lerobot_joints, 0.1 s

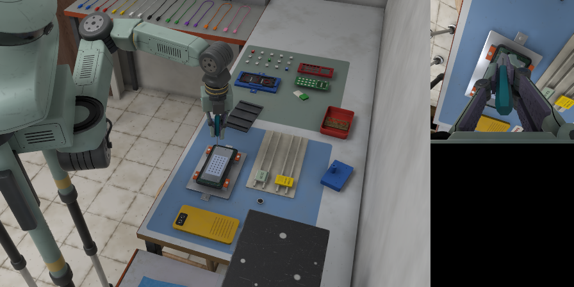R joints -86 107 77 125 69 90 -127, 577 124 105, 0 0 -100, 100 -8 0, 12. Torso joints 606. Base. Camera 399 -782 926, 14 71 -69, 98 -19 -1
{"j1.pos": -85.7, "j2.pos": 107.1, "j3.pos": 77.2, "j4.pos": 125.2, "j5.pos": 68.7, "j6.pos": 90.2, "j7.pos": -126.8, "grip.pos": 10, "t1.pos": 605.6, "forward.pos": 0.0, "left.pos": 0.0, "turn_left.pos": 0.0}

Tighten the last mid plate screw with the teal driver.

{"j1.pos": -85.6, "j2.pos": 106.9, "j3.pos": 77.7, "j4.pos": 125.6, "j5.pos": 69.2, "j6.pos": 89.8, "j7.pos": -127.1, "grip.pos": 0, "t1.pos": 605.6, "forward.pos": 0.0, "left.pos": 0.0, "turn_left.pos": 0.0}
